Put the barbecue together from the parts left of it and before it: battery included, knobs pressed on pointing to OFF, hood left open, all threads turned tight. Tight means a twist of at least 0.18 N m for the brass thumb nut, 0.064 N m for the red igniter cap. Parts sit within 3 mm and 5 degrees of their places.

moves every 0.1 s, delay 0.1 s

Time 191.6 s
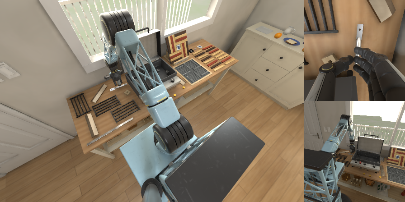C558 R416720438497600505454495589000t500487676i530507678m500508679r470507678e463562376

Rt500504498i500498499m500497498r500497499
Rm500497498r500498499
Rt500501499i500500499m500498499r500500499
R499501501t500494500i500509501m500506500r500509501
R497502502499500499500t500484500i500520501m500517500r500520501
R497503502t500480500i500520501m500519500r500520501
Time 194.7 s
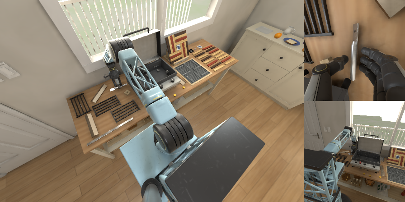C558 R412733442513595473458530586030t500473676i530526678m500525678r470524678e457595389

R501503499t500505500i500495500m500496500r500495500
Rt500505500i500495500m500496500r500496500
Rt500502499i500500499m500501500r500499500
Rt500505498i500499499m500499499
Rr500498499
Rt500506498i500498500m500498500
R501500498505500502500
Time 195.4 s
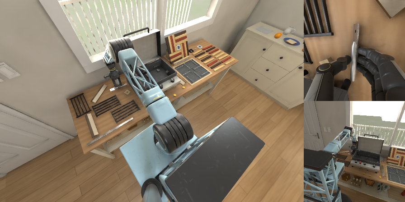C558 R412734442513595473458531586017t500479676i530519678m500519677r470518678e457596389

R501499497510500505500
R501498495515500508500
R500498495517500509500
R500498494517500508500
R500499495517500508500
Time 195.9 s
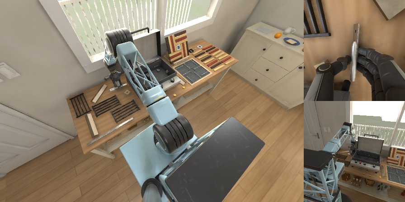C558 R412733441503600494456506590016t500480676i530519678m500519678r470518678e458577382

R500500495517500509500
R501501495517500509500
R501502495515500508500
R501503496513500506500t500504499m500498499
R501501498508500503500t500501500i500499500m500499500r500499500
